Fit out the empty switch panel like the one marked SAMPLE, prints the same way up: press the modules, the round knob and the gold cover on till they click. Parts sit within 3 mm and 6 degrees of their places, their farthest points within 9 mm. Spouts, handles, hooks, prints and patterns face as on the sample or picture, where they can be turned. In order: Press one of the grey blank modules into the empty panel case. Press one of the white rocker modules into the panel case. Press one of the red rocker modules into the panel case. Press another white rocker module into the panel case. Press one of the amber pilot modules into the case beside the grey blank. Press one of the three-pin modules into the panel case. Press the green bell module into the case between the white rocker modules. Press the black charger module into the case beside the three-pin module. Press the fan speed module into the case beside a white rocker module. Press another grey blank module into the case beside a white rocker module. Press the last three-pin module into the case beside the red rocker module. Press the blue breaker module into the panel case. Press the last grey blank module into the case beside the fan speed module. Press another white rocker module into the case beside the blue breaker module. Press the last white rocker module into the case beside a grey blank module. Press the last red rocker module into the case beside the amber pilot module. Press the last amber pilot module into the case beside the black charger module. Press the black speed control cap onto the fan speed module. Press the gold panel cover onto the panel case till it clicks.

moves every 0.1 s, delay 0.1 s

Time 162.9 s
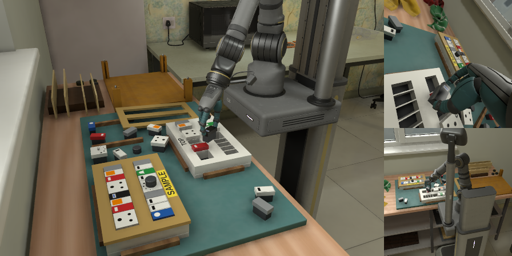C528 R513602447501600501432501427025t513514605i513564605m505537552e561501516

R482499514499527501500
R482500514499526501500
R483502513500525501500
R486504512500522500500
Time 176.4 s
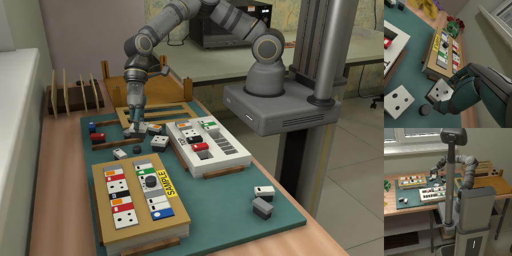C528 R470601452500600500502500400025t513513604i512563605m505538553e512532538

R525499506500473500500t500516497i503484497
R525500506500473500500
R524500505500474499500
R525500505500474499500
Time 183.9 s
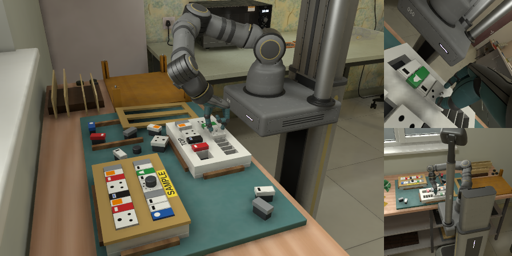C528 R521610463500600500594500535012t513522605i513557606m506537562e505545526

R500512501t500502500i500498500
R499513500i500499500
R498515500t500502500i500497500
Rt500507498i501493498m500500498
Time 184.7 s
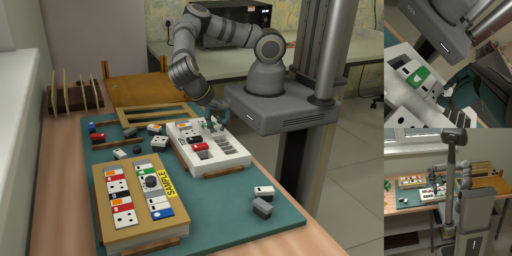C528 R522610463501600500594499535004t513528603i513553604m506537559e505545526

Rt501509498i502488497m500500497
Rt500504499i500496499
Rt500501500i500499500m500500497
Rt500497501i500503501
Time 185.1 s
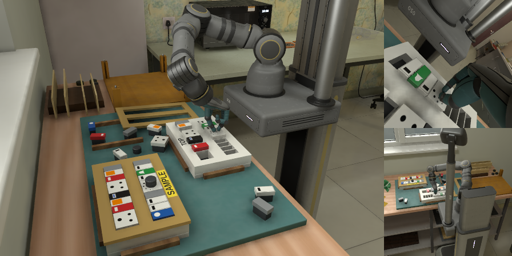C528 R521610463500600500594500535000t513531603i514546603m506537556e505545526

R500499500t500498501i500502501m500500499
R500497500t500499500i500500501
R500492500i499500500m500500502
R501487498500502500500t500493500i499507500m500500503e500499501
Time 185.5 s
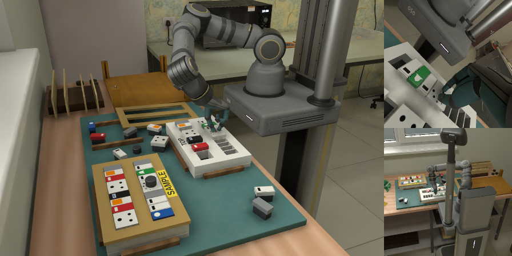C528 R521610463500600500594500535000t513530603i514548604m506537555e505544526

R502484494500505500500t500486501i499515501m500500504e501497500
R504485483500510500500t500481501i499520501m500500502
R508489470500515500500t500484501i500517501m500500502
R511493457500520500500m499500504
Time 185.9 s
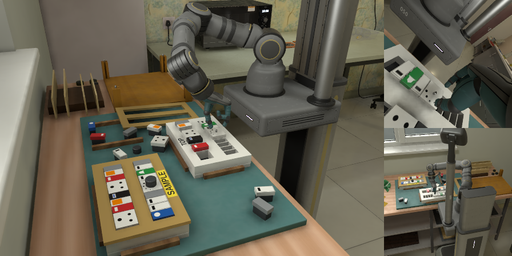C528 R522605459500600500596500527026t513513604i513566605m506537558e506543525

R513497450500523500500t500495500
R513498448499525500500
R514499447499525500500m500500501
R514499447499526501500t500499500
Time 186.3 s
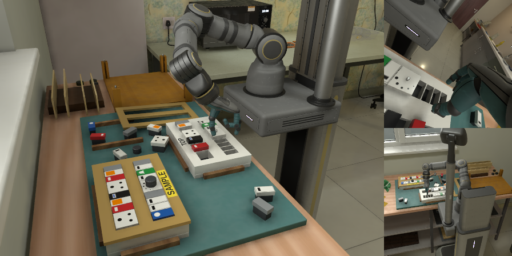C528 R527604440500600500600500498033t513508604i513571606m505537562e507544516

R514500447499525500500
R513500447499526500500e507502472
R513500447499525500500e508503472
R513500446499526500500e510502471
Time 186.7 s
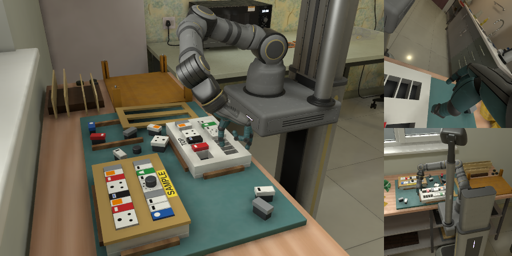C528 R532604425500600500596500474034t513507604i513571606m505537562e509544506

R514500446499525501500e512502471
R514499446499525501500e515500469
R514499447499525501500
R513501448499525500500
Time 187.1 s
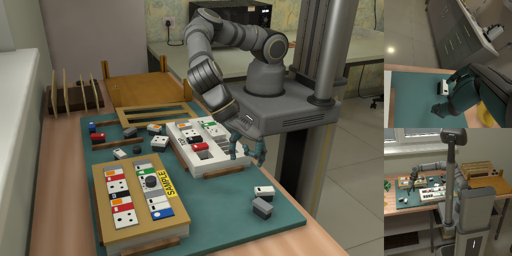C528 R536604408499600501586501448034t513507604i513571606m505537562e514544496

R513503449499525500500
R512507454499523500500
R510511462499520500500
R506513474499515501500
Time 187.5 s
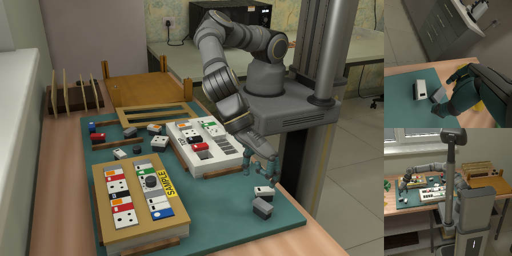C528 R541606393500600501570501428034t513507604i513571606m505537562e521545486

R503513486499511501500
R500509494
hold
hold
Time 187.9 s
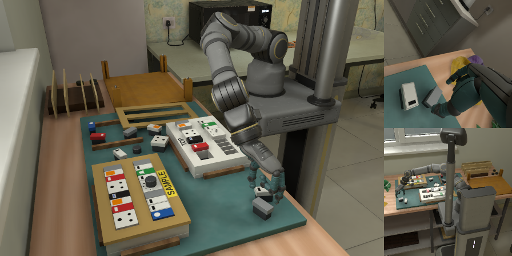C528 R542610389499600500562501422034t513507604i513571606m505537562e523546484

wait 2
R500501501500500499500
R500503502
R500507502
R500511501
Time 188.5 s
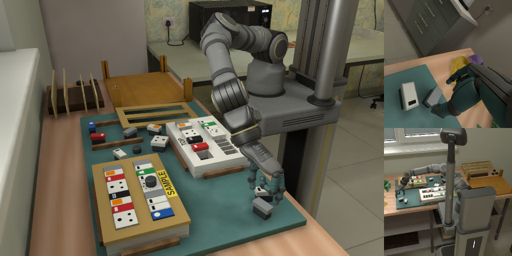C528 R542610389500600500562500422034t513507604i513571606m505537562e522546484

R500514501
R500515501
R500513501
R500511501
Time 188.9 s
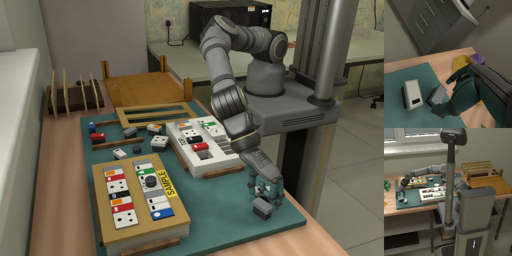C528 R542615389500600500562500422034t513507604i513571606m505537562e522548484

hold
hold
hold
hold
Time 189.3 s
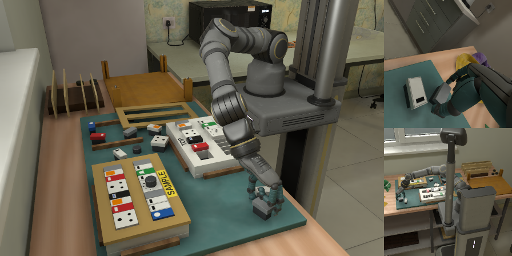C528 R542617389500600500562500422034t513507604i513571606m505537562e522549483

Rt500505500i500496500
hold
Rt500505500i500496500
Rt500504500i500495500
Rt500504500i500495500
Rt500499500i500499500
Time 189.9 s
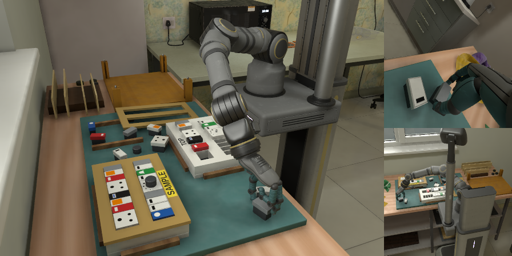C528 R542617389500600500562500422026t513512605i513565606m505537562e522549483

Rt500505499i500495499m500500499
Rt501511498i501489498m500500497
Rt501516497i501486497
Rt501515498m500500497
R500497501t501516497i502485497m500500497
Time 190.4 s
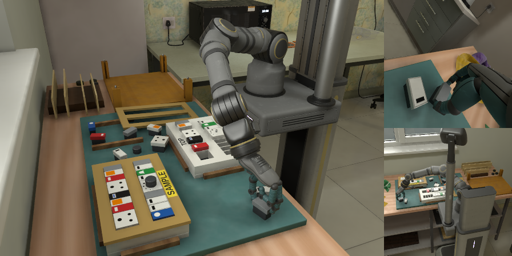C528 R542617389500600500562500422024t513514604i513564605m505537559e522549483

R500492501i502485497
R500483501m500500497
R499471501499499500500
R498463505500496500500
